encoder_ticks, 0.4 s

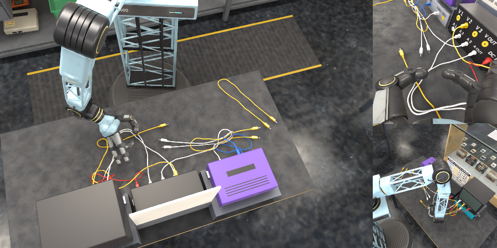R joints 10 68 -16 115 -87 -67 78, 594 -13 92, 25 75 -62, 97 -21 13, 28, tips 0 -27 158, 30 125 157, 0 25 160, -30 125 157. Torso joints 764. Base. Camera 1095 138 1374, -41 5 -91, 0 100 6
2166,2822,1863,3358,1055,1286,2937,28,0,-27,158,30,125,157,0,25,160,-30,125,157,764,0,0,2048

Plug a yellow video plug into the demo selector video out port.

2096,2865,1874,3360,951,1305,2832,29,0,-27,158,30,125,157,0,25,160,-30,125,157,764,0,0,2048
